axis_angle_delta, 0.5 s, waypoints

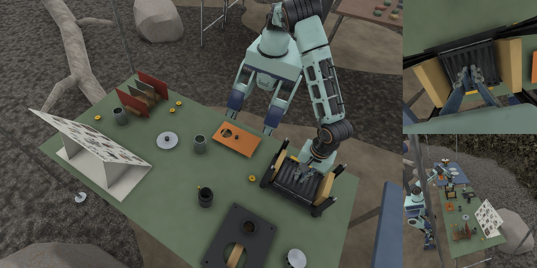R 495 352 86, 0 1 -100, -1 -100 -1, 8. Base. Camera 1024 240 866, -50 -33 -80, -55 84 0

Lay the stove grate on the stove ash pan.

position: 0.0 -0.1 -0.2; rotation: -0.66 0.74 0.10 0.1; gripper: 4.5
base: 0.0 0.0 0.0
